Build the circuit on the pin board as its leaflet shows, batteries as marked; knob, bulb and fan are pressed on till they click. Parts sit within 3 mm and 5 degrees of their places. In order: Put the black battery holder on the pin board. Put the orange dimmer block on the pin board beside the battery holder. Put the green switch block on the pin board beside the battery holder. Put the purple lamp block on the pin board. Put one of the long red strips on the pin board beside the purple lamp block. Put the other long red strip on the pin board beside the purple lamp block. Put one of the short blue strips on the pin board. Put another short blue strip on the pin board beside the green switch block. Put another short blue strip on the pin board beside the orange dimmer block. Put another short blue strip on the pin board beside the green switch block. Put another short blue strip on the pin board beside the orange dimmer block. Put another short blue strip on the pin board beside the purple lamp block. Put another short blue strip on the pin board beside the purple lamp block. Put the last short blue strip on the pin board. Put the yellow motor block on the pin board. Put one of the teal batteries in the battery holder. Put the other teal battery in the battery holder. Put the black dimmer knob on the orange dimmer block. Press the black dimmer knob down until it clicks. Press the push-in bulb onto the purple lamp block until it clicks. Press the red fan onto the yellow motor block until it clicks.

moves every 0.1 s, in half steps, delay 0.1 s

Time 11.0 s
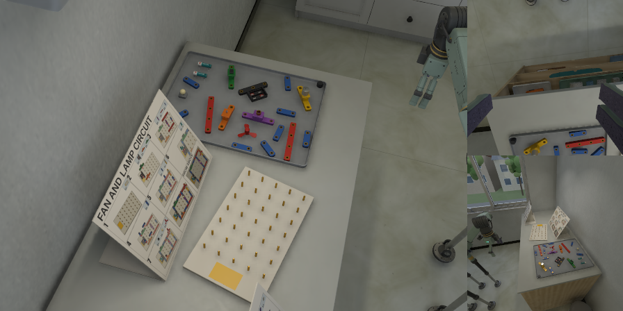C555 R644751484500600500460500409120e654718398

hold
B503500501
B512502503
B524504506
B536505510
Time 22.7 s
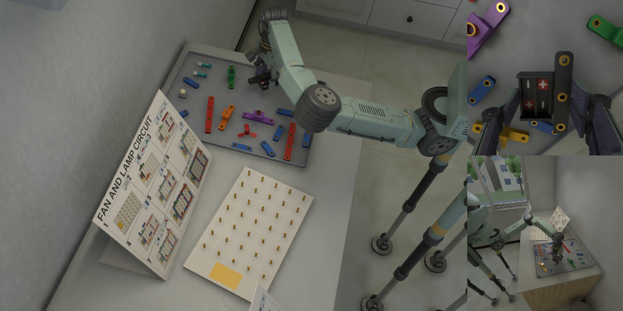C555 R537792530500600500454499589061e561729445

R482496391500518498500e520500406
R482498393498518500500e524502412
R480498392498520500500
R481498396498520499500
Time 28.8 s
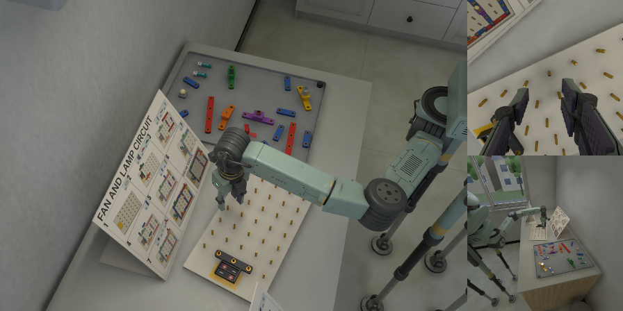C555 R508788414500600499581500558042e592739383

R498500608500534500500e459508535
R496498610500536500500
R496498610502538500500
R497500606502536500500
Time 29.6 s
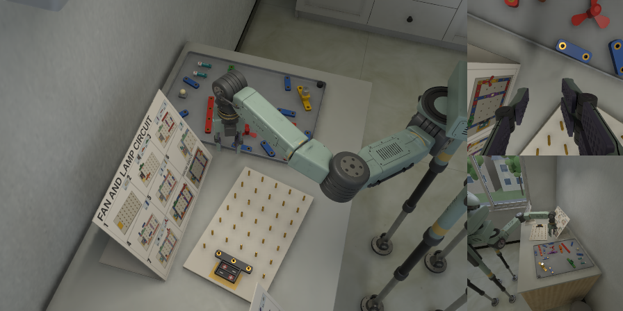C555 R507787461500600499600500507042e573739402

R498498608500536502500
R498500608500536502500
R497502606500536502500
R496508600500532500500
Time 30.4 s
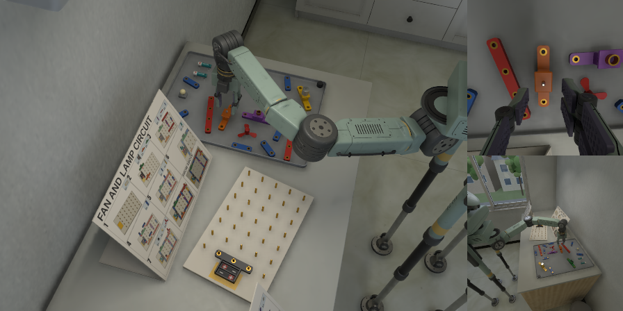C555 R505792502501600500594499465042e560742431

R500500500500500502500
R500500500
R500504500
R502524500
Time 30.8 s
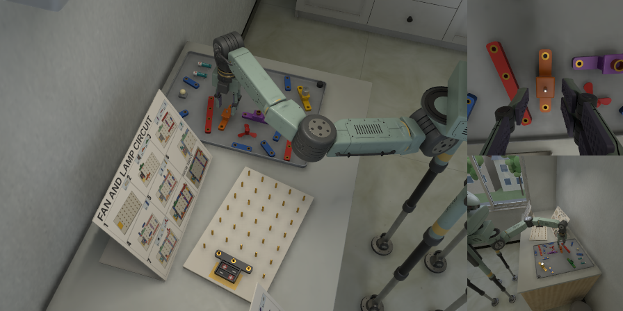C555 R505793502500600500594500465042e560742431

R502544500
R502546500
R500534500
R500516500
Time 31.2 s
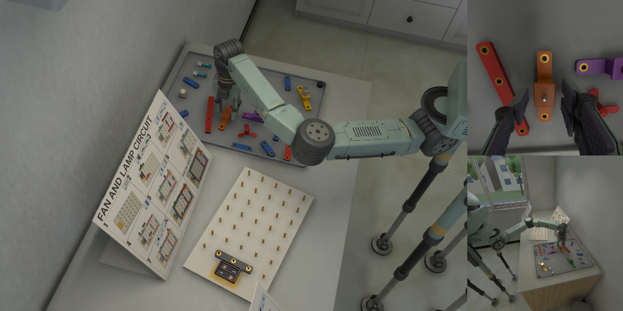C555 R505800503500600500594500465042e560746430

hold
hold
R500500500500500500477
hold
hold
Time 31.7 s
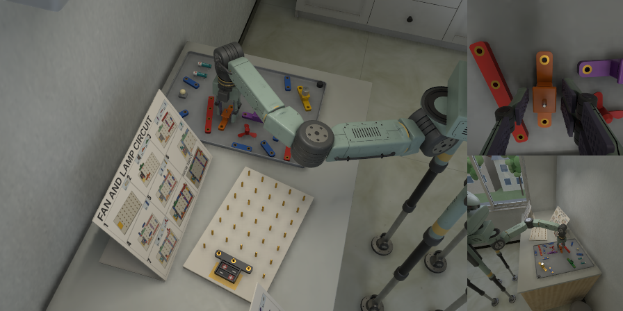C555 R505802503500600500594500465041e559747430

hold
hold
hold
hold
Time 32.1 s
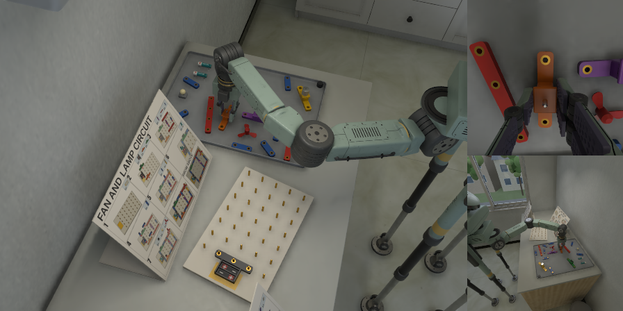C555 R505802503500600500594500465027e559747430

hold
R500494500
R500484500500500500490
R500470500
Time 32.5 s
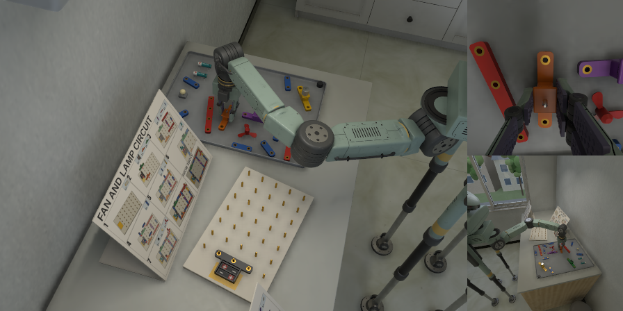C555 R505802503500600500594500465026e560747430

R500460500
R500464500
R500482500
hold
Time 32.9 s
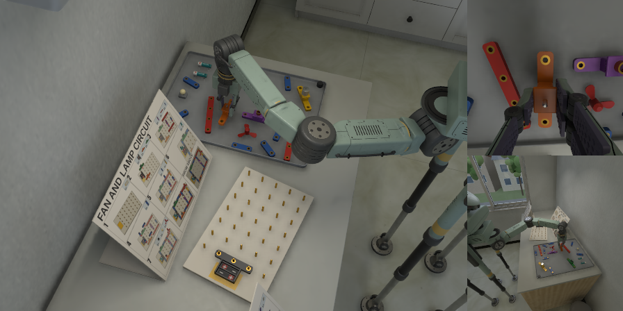C555 R505795503500600500594500465026e560743431

hold
R503484477
R504468450
R507472420
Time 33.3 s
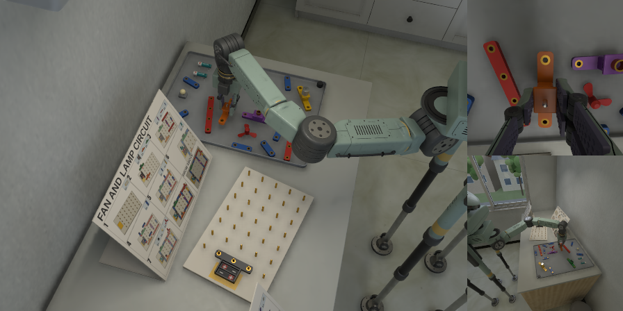C555 R506793501500600500594500465026e560742429

R508486399500502498500
R511496392500504498500
R514496388
R516496389500504500500
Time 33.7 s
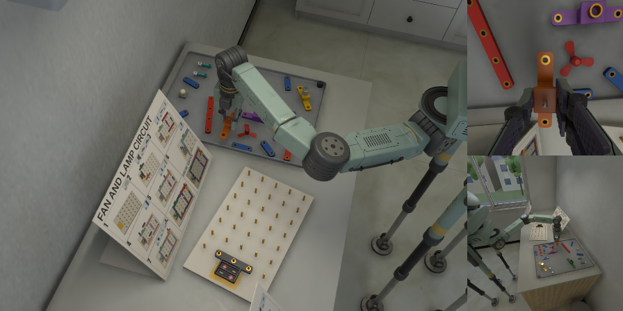C555 R507789481500600500593500464026e567740413

R516496389
R518496390500502498500
R520494390500504498500
R522496390e555510437
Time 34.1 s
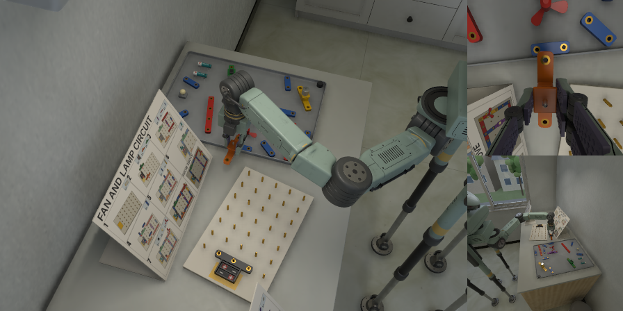C555 R511788457500600501592501462026e578741396

R524496389498502500500
R527496391498502500500
R529496392500504498500
R529496392500504498500e567490455
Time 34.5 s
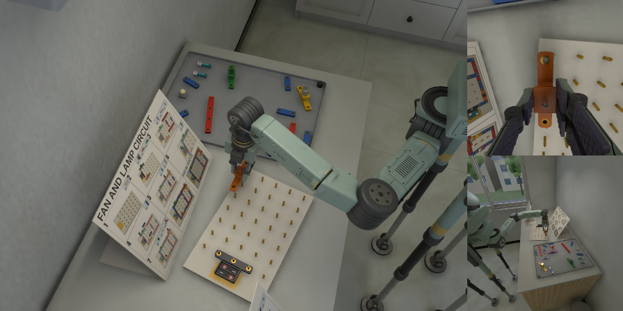C555 R517787433499600500591501459026e591742383

R531496391e572474460
R535494392498502500500
R536494394500504500500
R536496396500504498500
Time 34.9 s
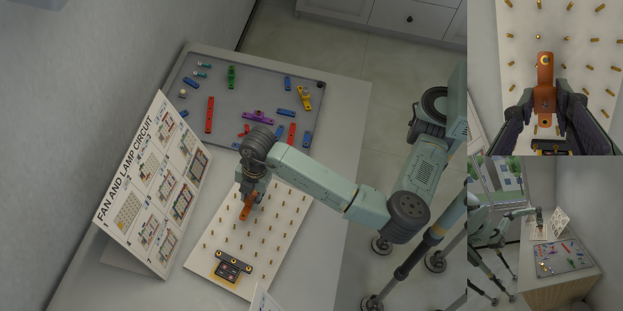C555 R524786409499600500590500457026e606739374

R538496396
R541498397498502500500
R542504401498504500500
R532522422
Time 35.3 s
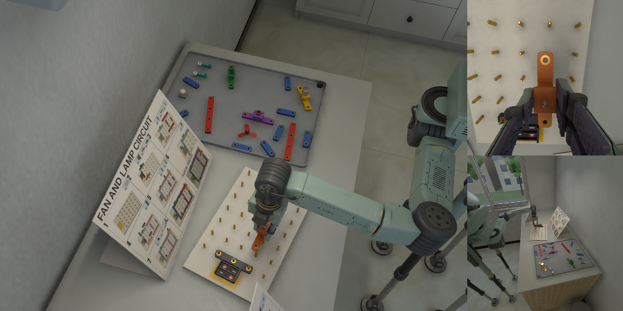C555 R532786387500600500589500455026e619741368

R519538452
R509530477
R502510493500500500500
hold
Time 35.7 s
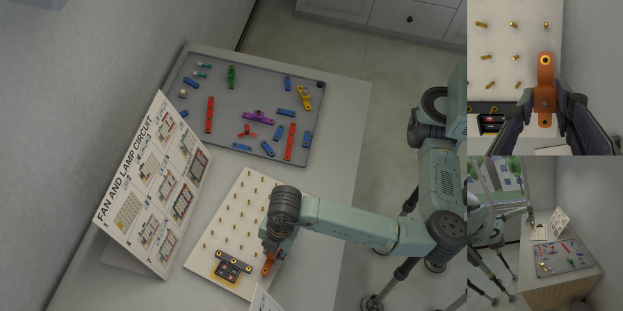C555 R537791375500600500589500454026e626744365

hold
R500506500
R500514500
R498516500
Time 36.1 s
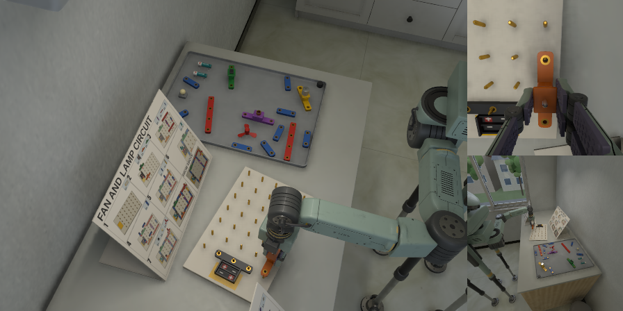C555 R537792375500600500589500454026e626745365

R498514500
R500514500
R500516500
R500518500
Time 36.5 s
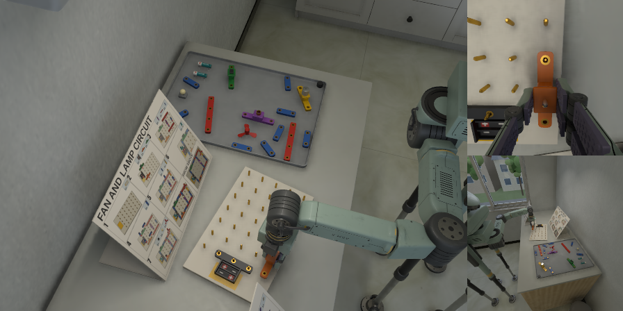C555 R537796375500600500589500454026e626746365

R500518500
R500518500
R500516500
R500510500
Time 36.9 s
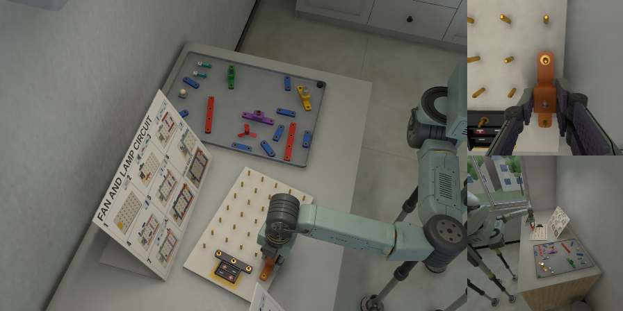C555 R537800375500600500589500454026e626748365

hold
hold
R500500500500500500510
R500498500
R500492500
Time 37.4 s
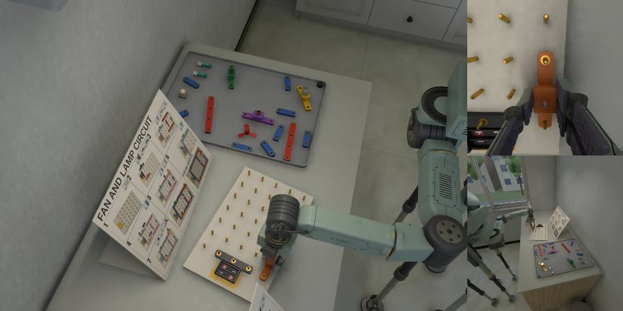C555 R537800375500600500589500454028e626749365

R500482500
R500458502
R500438508
R495436538500498500500
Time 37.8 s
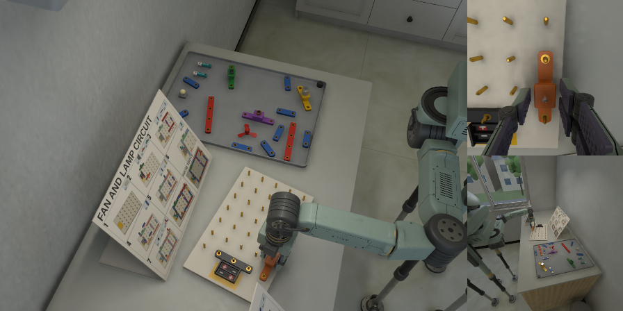C555 R537796375500600500589500454036e626746365

R487450573500496500506
R484472595500494498500
R484492601500492498500
R483500607500492500500
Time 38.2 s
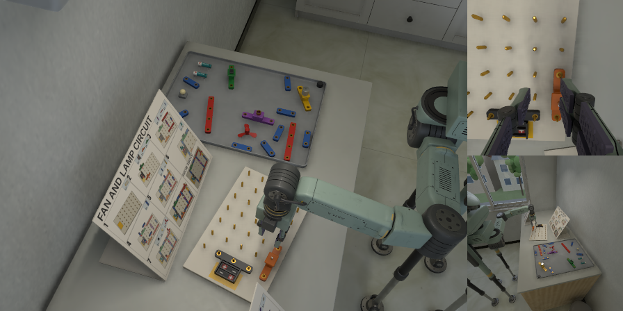C555 R535785388500600500590500457040e621740367

R483502605500492500500
R483502605502492500500
R484502603502492500500
R484502605502492500500
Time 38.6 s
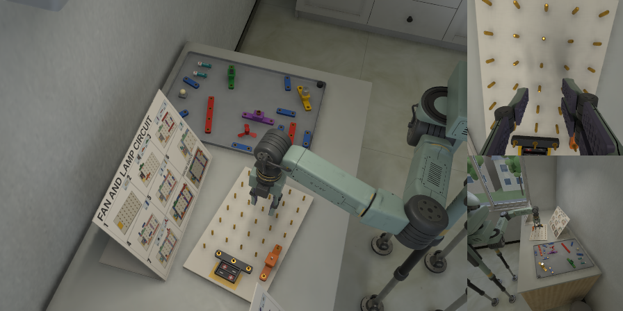C555 R531785411500600499593500462042e611738372

R483504607500490502500
R483504607500490502500
R484502603502492500500
R483500605502492500500
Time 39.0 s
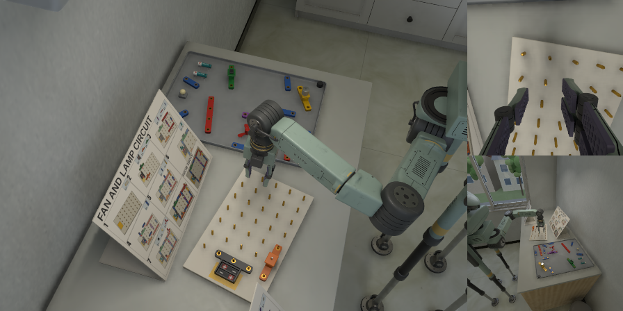C555 R527786434500600499595500469042e598735379

R483502605500492500500
R483502607500492500500
R483502607500492502500
R483502605502492501500
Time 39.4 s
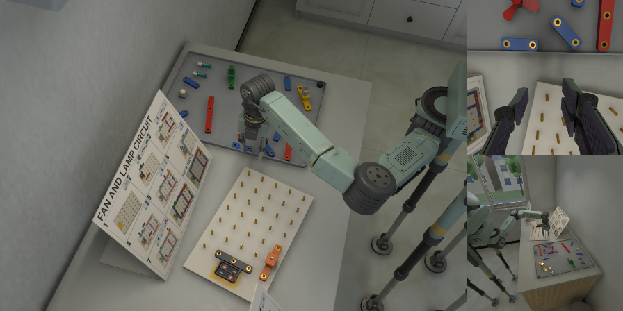C555 R524786457501600499597499475043e584733391

R484502603502492501500
R484502605500490500500
R483502607500490500500
R483504607500492502500
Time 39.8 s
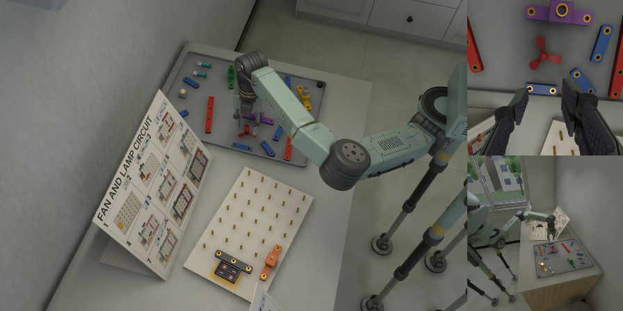C555 R520786480500600500598499481042e572732407

R484502603500492502500
R484502603502492501500
R483502605502492501500
R483504607500492502500
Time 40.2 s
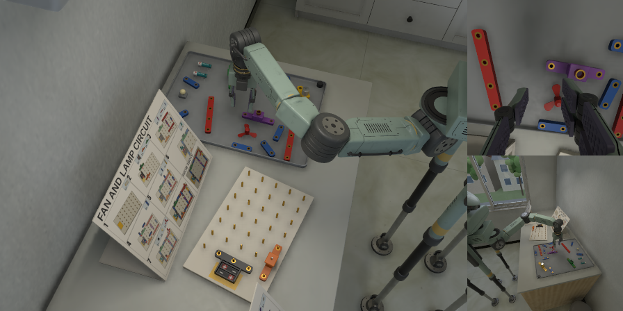C555 R516787503500600500599500488042e564732426

R484504603500492500500
R484502603500492500500
R482502603500492502500
R482506603500492502500
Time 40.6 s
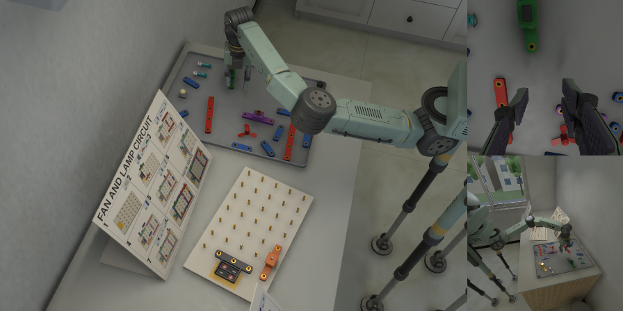C555 R513788526501600499600499494042e559734450

R485512598500492502500
R488528575
R491540547
R493528520502500501500
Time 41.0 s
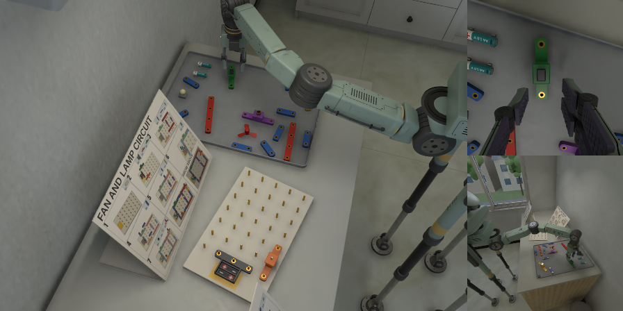C555 R510791547501600499600499499042e561738473

R498510507
hold
hold
R498522500
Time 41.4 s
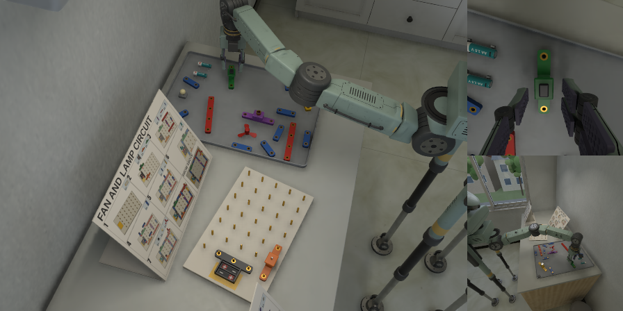C555 R509794549500600500600500500043e561740476

R500542500
R500542500
R500528500
R500514500
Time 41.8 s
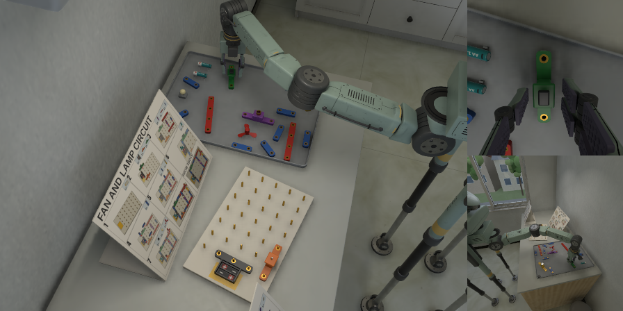C555 R509801549500600500600500499043e560743475

hold
hold
R500500500500500500477
hold
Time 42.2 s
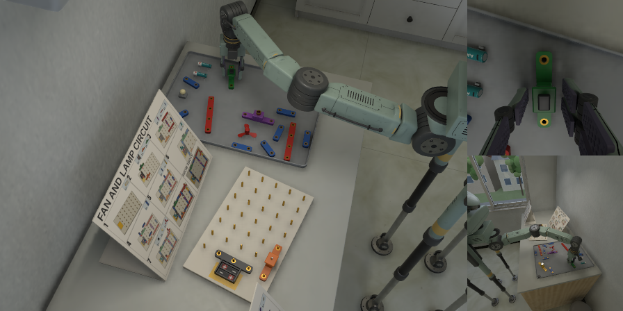C555 R509802549500600500600500499043e560744475

hold
hold
hold
hold
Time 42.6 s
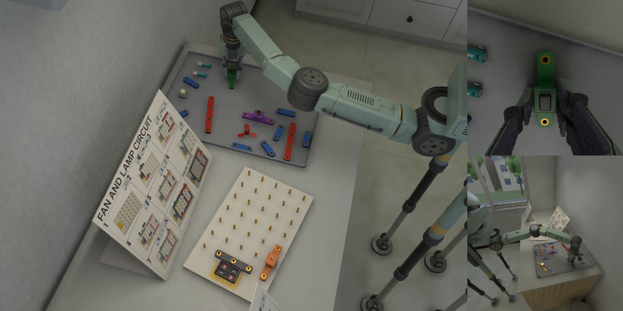C555 R509802549500600500600500499027e560744475

hold
hold
R500498500500500500490
R500490500
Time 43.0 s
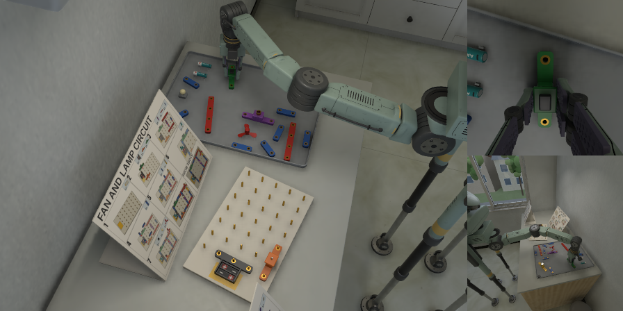C555 R509802549500600500600500499026e560744475

R500478500
R500464500
R500458500
R500472500
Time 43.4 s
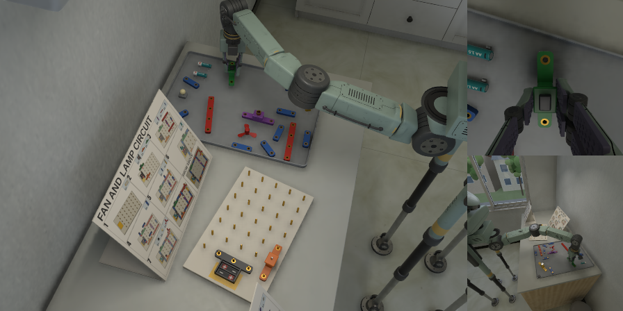C555 R509797549500600500600500499026e560742475

R500490500
hold
hold
R498484476
R496470450500502500500
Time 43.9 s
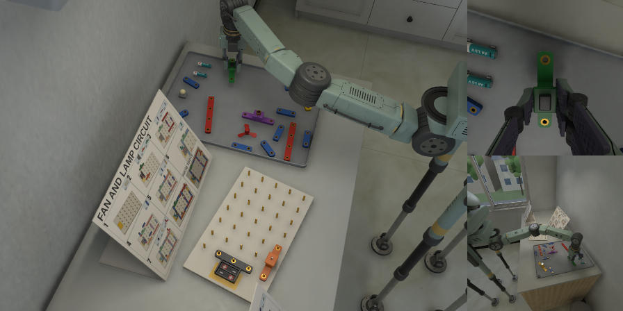C555 R509794549500600500600500499026e561740476

R493472419500504500500
R493486403500508500500
R492494391500510498500
R492496391500510498500
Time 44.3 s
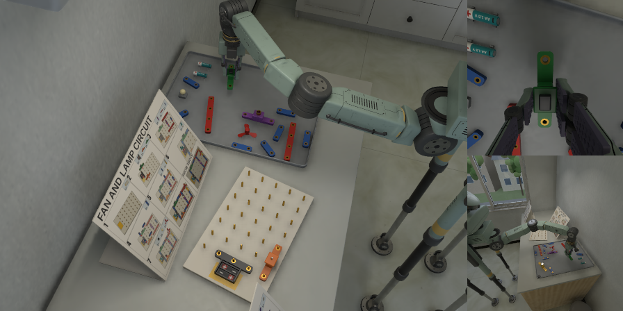C555 R508790534499600500600501496026e559736459

R492498391500510498500
R491498389500510498500
R491496389500510498500
R491496389500510500500
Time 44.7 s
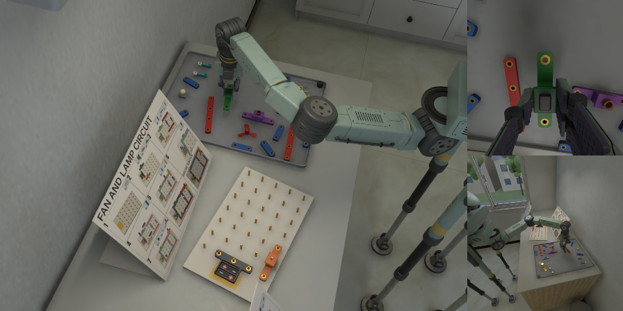C555 R506789510500600500599500488026e560735438

R491496389498510500500
R492496391498510499500
R492496391500510498500
R491496389500510500500
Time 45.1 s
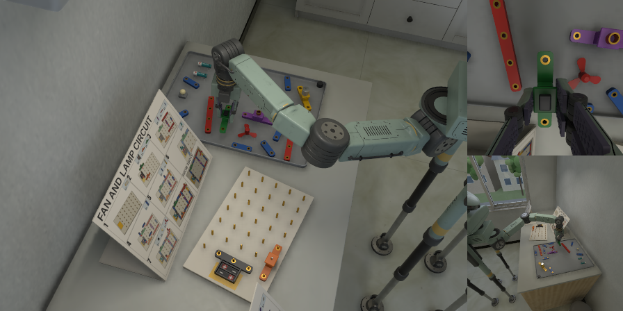C555 R504788486500600500598500481026e565734420

R492496391500510500500
R491498389498510499500
R490498391498510499500
R490496391500510500500
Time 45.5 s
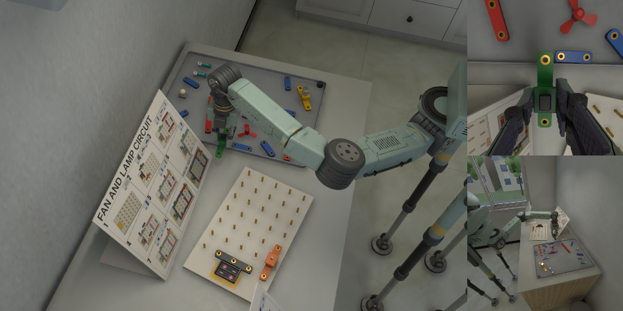C555 R503787462500600500596500473026e573735405

R491496389500510500500
R494496390500510500500
R492498391498510500500
R492496391498510500500
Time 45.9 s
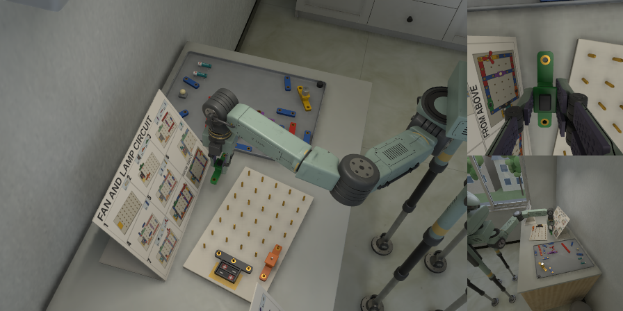C555 R501786438500600500594500466026e580736395

R492496391500510500500
R492496391500510500500
R492500391498510500500
R491506395498510500500
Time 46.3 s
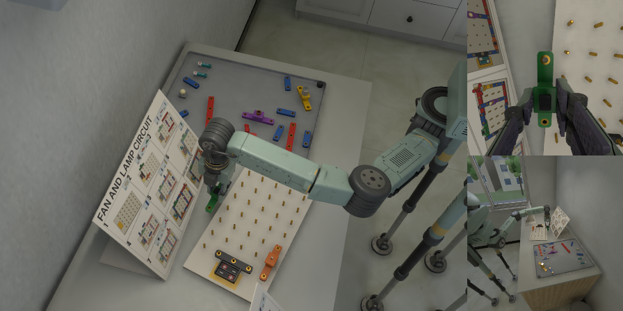C555 R499786415500600501591500459026e585737389

R493524419
R495538446
R498528474
hold
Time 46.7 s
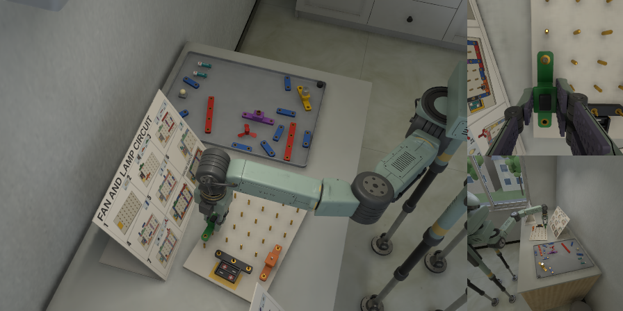C555 R498790397500600500589500455026e587740387

R500500500
hold
R500502500
R498506500500502500500
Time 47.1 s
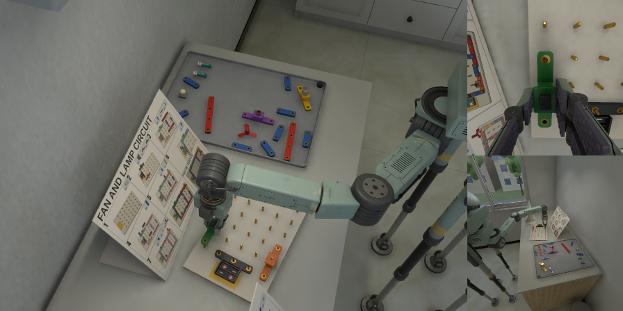C555 R498791396500600500589500455026e587741386

R496512501
R498516500
R500514500
R500512500
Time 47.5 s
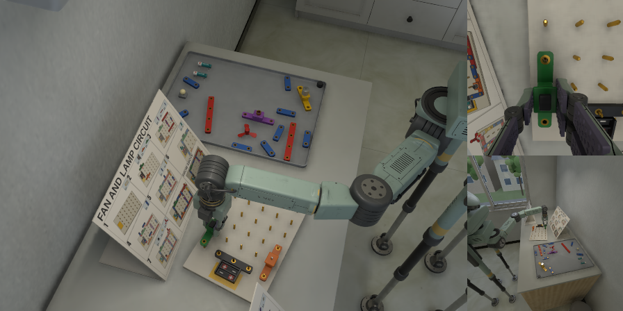C555 R497794396500600500589500454026e587742386

R500514500
R500518500
R500520500
R500520500
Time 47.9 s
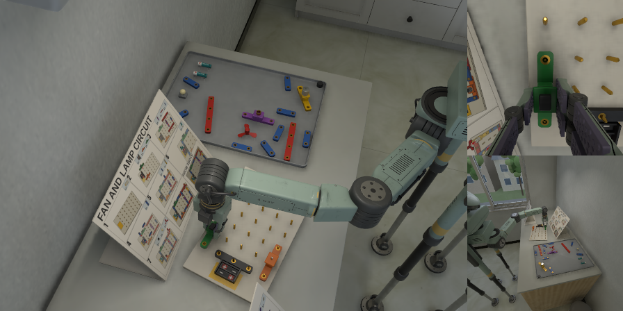C555 R497797395500600500589500454026e587743386

R500516500
R500510500
hold
hold
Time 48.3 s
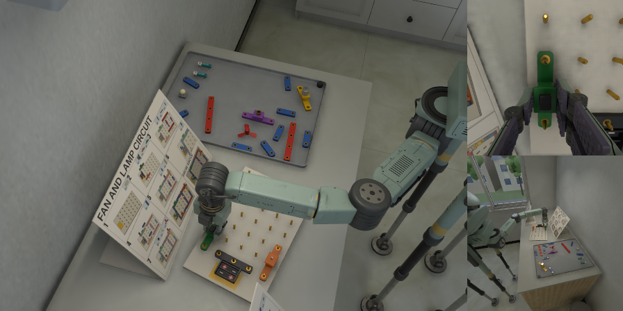C555 R497800396500600500589500454026e587745386

R500500500500500500510
R500498500
R500492500
R500482500
R500458500
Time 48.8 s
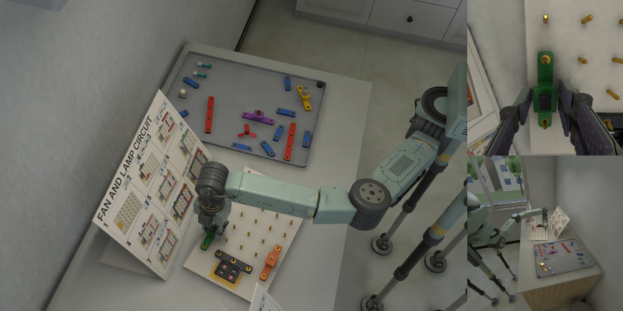C555 R497799396500600500589500454037e587745386

R499440506500498500500
R498442535500486500500
R499456564500472500506
R505476587500462500500
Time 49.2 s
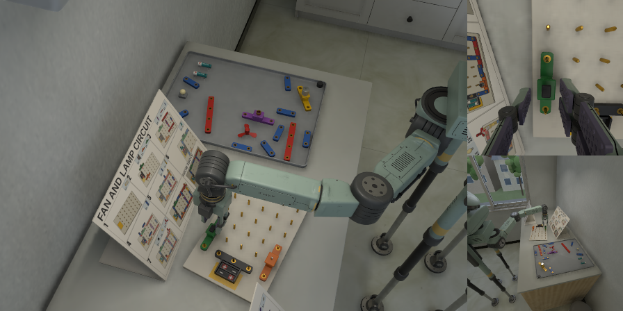C555 R497789398500600500591500458036e586739387

R512494598500456500500
R516502601500454500500
R521504602502452500500
R526502599502452500500
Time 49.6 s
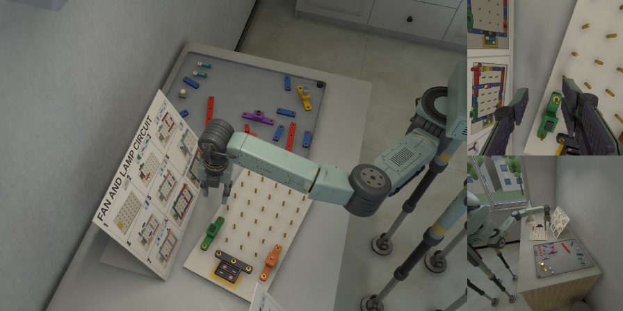C555 R499786419500600499599500488042e584736390

R531502600502452500500
R532502597502452500500
R534502597502452500500
R535500594500452498500
